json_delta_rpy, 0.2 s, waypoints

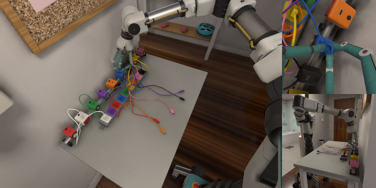R 708 -292 92, 24 22 -95, 97 -5 24, 0, tips 0 -12 195, 5 1 200, 0 2 199. Base. Camera 277 201 681, 32 -53 -79, -88 -47 -4

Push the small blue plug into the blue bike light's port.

{"arm": {"position": {"x": -2.7, "y": -2.8, "z": -12.9}, "rotation": {"roll": -0.7, "pitch": 0.3, "yaw": -2.3}, "grip": 0.44, "thumb": {"thumb_x": 0.0, "thumb_y": 33.9, "thumb_z": -15.2}, "index": {"index_x": -54.0, "index_y": -29.1, "index_z": -41.0}, "middle": {"middle_x": 48.7, "middle_y": -29.4, "middle_z": -38.4}}, "base": {"forward": 0.2, "left": 0.1, "turn_left": 0.0}}
